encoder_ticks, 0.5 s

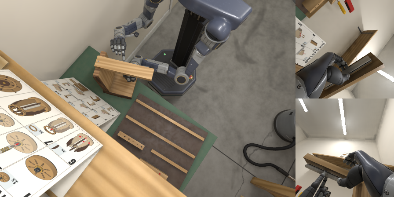R joints 52 15 -53 109 129 -38 -90, 483 -65 1180, 62 79 -1, 1 0 100, 54, tips 15 13 125, 20 82 125, 4 82 125, -12 82 121, -27 84 109. L joints -8 37 -60 68 -102 -93 -89, 509 26 1153, 14 10 99, -85 -50 17, 12, tips 15 -34 124, 24 -60 126, 6 -60 125, -11 -43 56, -22 -42 51. Torso joints 584. Base. Camera 714 353 2103, -17 -17 -97, -71 71 0
2637,2224,1441,3290,3514,1611,1024,54,15,13,125,20,82,125,4,82,125,-12,82,121,-27,84,109,1962,2469,1365,2823,889,994,1031,12,15,-34,124,24,-60,126,6,-60,125,-11,-43,56,-22,-42,51,584,0,0,2048

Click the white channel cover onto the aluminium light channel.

2637,2224,1441,3290,3514,1611,1024,54,15,13,125,20,82,125,4,82,125,-12,82,121,-27,84,109,1961,2472,1367,2827,891,996,1025,0,17,-55,117,22,-47,121,5,-51,121,-11,-43,56,-22,-41,52,584,0,0,2048
